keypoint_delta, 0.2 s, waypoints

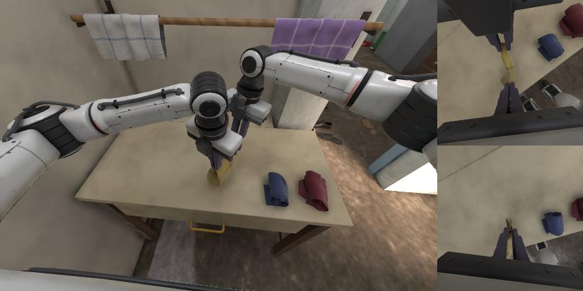R 59 412 378, -11 99 -6, 80 6 -59, 12. L -7 412 286, 4 99 13, 81 5 -59, 3. Base. Head 6 49. Camera 1357, 0 75 66, 100 0 0

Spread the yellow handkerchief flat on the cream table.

R520498491500500506485500507 L502499506501501497500499509 B500500500
